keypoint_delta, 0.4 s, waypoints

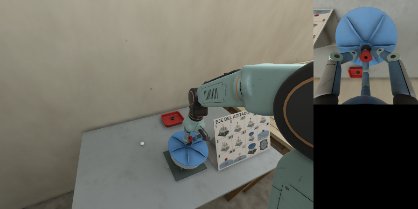R 164 506 383, 1 100 3, -98 0 20, 27, tips 0 -22 146, 18 11 146, -18 10 147. Base. Camera 721, 0 61 79, 100 0 0

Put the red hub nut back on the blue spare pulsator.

R500504500486500503515500497t500513494i483492492m518489490
